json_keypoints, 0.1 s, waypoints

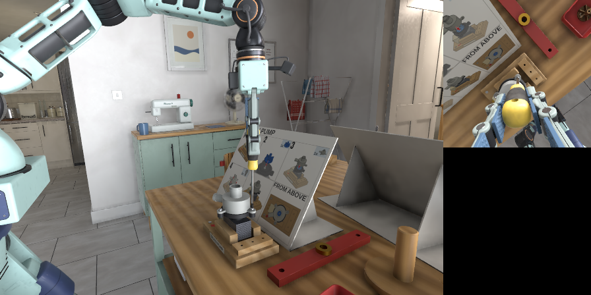R 580 -165 265, 0 0 -100, -40 -92 0, 31. Base. Camera 287 -657 374, 39 90 -20, 91 -40 -4
{"arm": {"points": [579.4, -164.6, 384.6, 590.1, -141.2, 264.6, 569.6, -188.2, 264.6]}, "base": [0.0, 0.0, 0.000]}

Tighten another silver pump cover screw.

{"arm": {"points": [579.6, -165.2, 386.6, 588.1, -145.2, 266.7, 571.6, -184.2, 266.5]}, "base": [0.2, -0.4, 0.000]}
